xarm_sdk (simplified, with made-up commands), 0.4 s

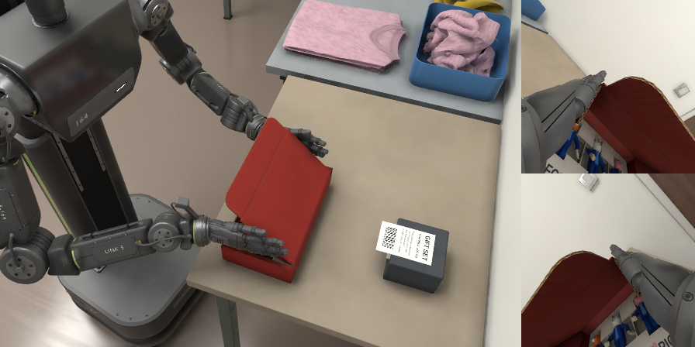R 526 8 916, 34 94 6, 94 -34 -3, 23, tips 45 88 63, 22 118 85, 3 129 85, -15 121 82, -33 103 72. L 494 171 916, 68 -73 6, -74 -67 3, 23, tips 46 -88 63, 23 -121 81, 4 -126 89, -15 -121 82, -33 -103 72. Base. Camera 825 -464 1760, -34 52 -79, 84 54 0
right.set_servo_cartesian([526.3, 7.5, 915.8, -28.5, -86.1, -81.3])
right.set_gripper_position(248)
right.move_thumb(44.9, 87.6, 62.9)
right.move_index(22.0, 118.1, 84.5)
right.move_middle(3.2, 129.3, 85.4)
right.move_ring(-15.0, 121.5, 82.0)
right.move_little(-33.1, 103.4, 71.7)
left.set_servo_cartesian([494.0, 171.1, 916.2, 27.1, -86.1, 105.4])
left.set_gripper_position(244)
left.move_thumb(45.7, -87.7, 62.7)
left.move_index(22.6, -120.6, 81.2)
left.move_middle(3.7, -126.3, 89.0)
left.move_ring(-14.5, -121.5, 81.9)
left.move_little(-33.1, -103.1, 71.8)
base.move(0.0, 0.0, 0.0)

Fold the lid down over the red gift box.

right.set_servo_cartesian([517.9, 5.7, 903.4, 151.2, -86.9, -256.8])
right.set_gripper_position(254)
right.move_thumb(46.3, 86.7, 62.7)
right.move_index(22.3, 120.4, 81.3)
right.move_ring(-15.0, 121.6, 82.0)
right.move_little(-34.1, 103.3, 71.8)
left.set_servo_cartesian([485.2, 169.1, 902.8, -149.4, -86.9, -82.8])
left.set_gripper_position(243)
left.move_thumb(44.2, -87.8, 62.7)
left.move_index(22.6, -120.4, 81.3)
left.move_middle(3.7, -129.1, 84.9)
left.move_ring(-14.9, -121.8, 81.8)
left.move_little(-33.2, -103.1, 71.8)
base.move(-0.1, 0.1, 0.0)
